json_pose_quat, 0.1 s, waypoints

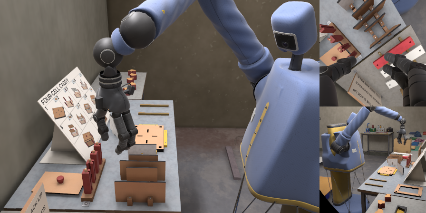R 622 327 243, 0 0 -100, -83 56 0, 62, tips 0 -50 177, 15 35 178, -15 35 178. Base. Camera 392 976 671, 13 -90 -42, -99 -15 1
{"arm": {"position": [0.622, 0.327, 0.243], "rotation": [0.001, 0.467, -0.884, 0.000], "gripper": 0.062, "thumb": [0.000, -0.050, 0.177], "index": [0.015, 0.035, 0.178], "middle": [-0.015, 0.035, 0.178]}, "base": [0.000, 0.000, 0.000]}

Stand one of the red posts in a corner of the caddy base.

{"arm": {"position": [0.668, 0.324, 0.215], "rotation": [-0.003, 0.535, -0.845, -0.001], "gripper": 0.045, "thumb": [0.000, -0.038, 0.177], "index": [0.015, 0.030, 0.178], "middle": [-0.015, 0.030, 0.178]}, "base": [0.000, 0.001, 0.000]}
